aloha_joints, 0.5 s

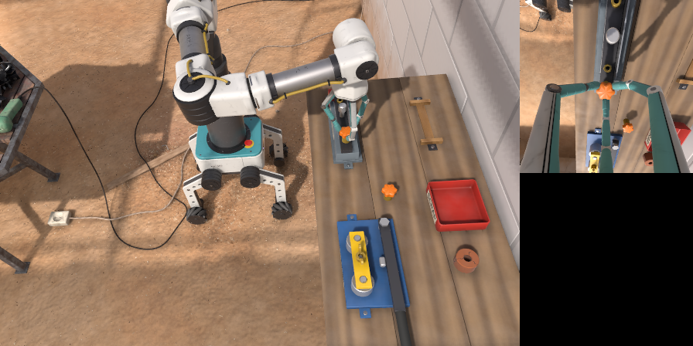R joints 52 86 -41 96 -92 98 -147, 433 -503 947, 0 0 -100, 92 -40 0, 28, tips 0 -20 197, 15 10 198, -20 11 198. Torso joints 323. Base. Camera 294 -1316 1865, -8 60 -80, 99 0 -11
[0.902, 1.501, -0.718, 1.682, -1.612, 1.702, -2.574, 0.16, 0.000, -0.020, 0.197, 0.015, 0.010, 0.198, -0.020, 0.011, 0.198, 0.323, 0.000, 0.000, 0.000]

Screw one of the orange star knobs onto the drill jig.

[0.887, 1.485, -0.699, 1.670, -1.623, 1.712, -1.421, 0.08, -0.002, 0.010, 0.185, -0.013, -0.008, 0.184, 0.020, -0.018, 0.175, 0.322, 0.000, 0.000, 0.000]
